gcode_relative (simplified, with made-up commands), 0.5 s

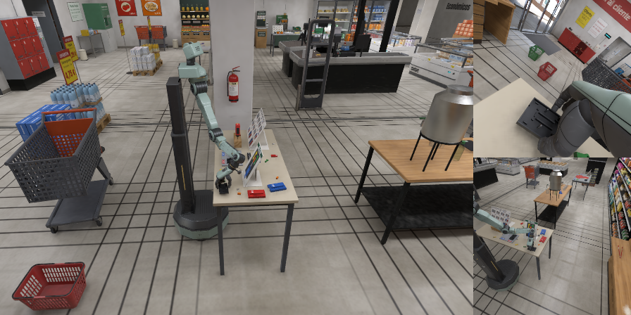R 231 -553 896, 0 0 -100, -100 -5 0, 42, tips 19 14 149, 20 98 150, 8 54 76, -13 51 68. Base. Camera 189 -2162 2133, 8 85 -52, 100 -9 0

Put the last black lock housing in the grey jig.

G91 G1 X0.1 Y-0.2 Z29.9 A0.0 B0.0 C0.0 S26.9
